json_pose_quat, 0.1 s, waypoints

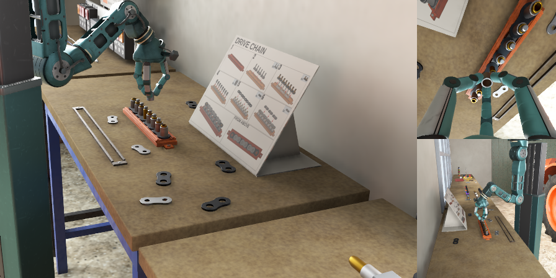R 367 -97 102, 1 -3 -100, -82 57 -2, 17, tips 0 -16 152, 15 9 152, -14 8 152. Base. Camera -903 -1024 551, 81 46 -35, 51 -86 4
{"arm": {"position": [0.367, -0.097, 0.102], "rotation": [0.004, 0.461, -0.887, 0.012], "gripper": 0.017, "thumb": [0.000, -0.016, 0.152], "index": [0.015, 0.009, 0.152], "middle": [-0.014, 0.008, 0.152]}, "base": [0.000, 0.000, 0.000]}

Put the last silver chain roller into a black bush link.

{"arm": {"position": [0.352, -0.091, 0.089], "rotation": [0.004, 0.464, -0.886, 0.006], "gripper": 0.003, "thumb": [0.000, -0.007, 0.148], "index": [0.004, 0.001, 0.146], "middle": [-0.005, 0.002, 0.148]}, "base": [0.000, 0.000, -0.001]}
